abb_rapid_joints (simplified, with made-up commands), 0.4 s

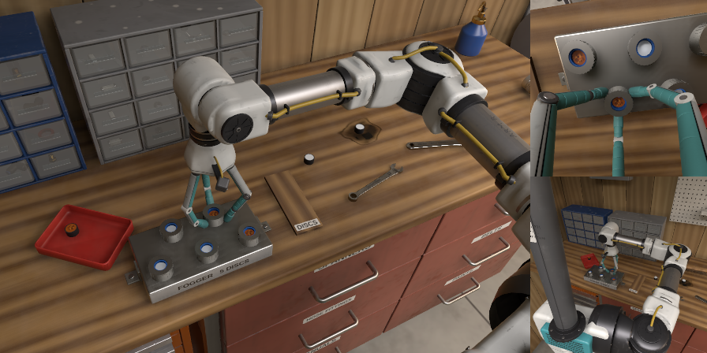R joints 100 17 -86 102 95 -94 41, 553 63 51, 0 0 -100, 71 70 0, 35, tips 0 -23 199, 21 12 199, -22 12 199. Torso joints 278. Camera 64 313 725, 56 -42 -72, -57 -82 4
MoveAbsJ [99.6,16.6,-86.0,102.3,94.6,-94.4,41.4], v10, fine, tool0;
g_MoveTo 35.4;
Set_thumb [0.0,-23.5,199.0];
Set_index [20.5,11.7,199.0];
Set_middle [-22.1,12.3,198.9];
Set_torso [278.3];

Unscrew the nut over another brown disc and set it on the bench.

MoveAbsJ [98.1,16.5,-84.4,102.0,93.7,-95.8,-18.7], v20, fine, tool0;
g_MoveTo 20.6;
Set_thumb [0.0,-8.4,194.5];
Set_index [2.3,0.4,192.6];
Set_middle [-2.7,2.6,192.4];
Set_torso [279.5];
